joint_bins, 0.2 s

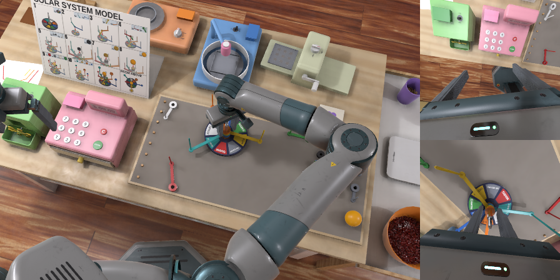R joints 93 53 -103 111 -93 79 -147, 563 -298 74, 0 0 -100, -42 91 0, 40. L joints 107 50 -82 119 -70 102 -108, 493 247 305, 0 0 -100, 0 -100 0, 128. Torso joints 636. Base. Camera 83 -232 1177, 37 -1 -93, -4 -100 -1

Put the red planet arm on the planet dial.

132 128 130 128 132 132 127 79 128 128 128 128 128 128 128 255 128 128 128 128
